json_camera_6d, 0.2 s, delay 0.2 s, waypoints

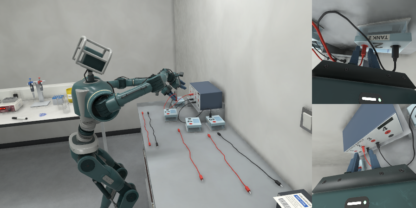R 200 -131 1820, 69 32 65, 14 82 -56, 30. L 158 -46 2104, 71 70 -3, 38 -34 86, 25. Base. Camera 765, -6 -94 -34
{"right": {"position": [0.200, -0.131, 1.820], "rotation": [0.710, -0.480, -0.516, 0.143, 0.815, -0.561], "gripper": 0.030}, "left": {"position": [0.158, -0.046, 2.104], "rotation": [-0.592, 0.623, 0.511, 0.379, -0.343, 0.859], "gripper": 0.025}, "base": [0.000, 0.000, 0.000]}

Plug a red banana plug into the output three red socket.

{"right": {"position": [0.209, -0.086, 1.757], "rotation": [0.664, -0.445, -0.601, -0.071, 0.762, -0.644], "gripper": 0.030}, "left": {"position": [0.126, -0.094, 2.100], "rotation": [-0.629, 0.516, 0.581, 0.425, -0.397, 0.813], "gripper": 0.025}, "base": [0.000, 0.000, 0.000]}
